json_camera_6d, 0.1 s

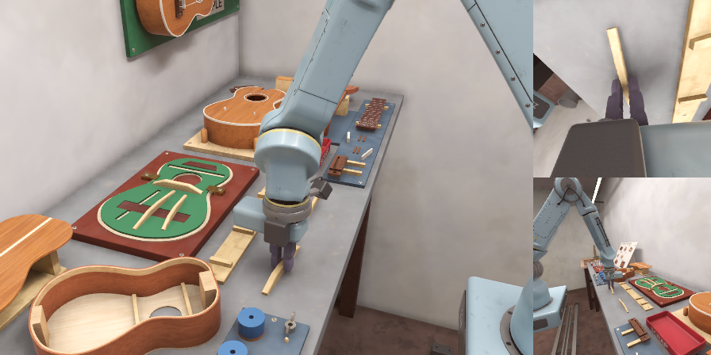R 27 126 738, -1 87 49, -90 -22 37, 8. Base. Camera 488, 2 -87 -49
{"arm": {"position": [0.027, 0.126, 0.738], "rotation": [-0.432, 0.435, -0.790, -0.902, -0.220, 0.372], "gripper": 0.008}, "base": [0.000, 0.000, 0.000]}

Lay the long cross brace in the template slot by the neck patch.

{"arm": {"position": [0.027, 0.121, 0.737], "rotation": [-0.440, 0.433, -0.787, -0.898, -0.224, 0.379], "gripper": 0.000}, "base": [0.000, 0.000, 0.000]}
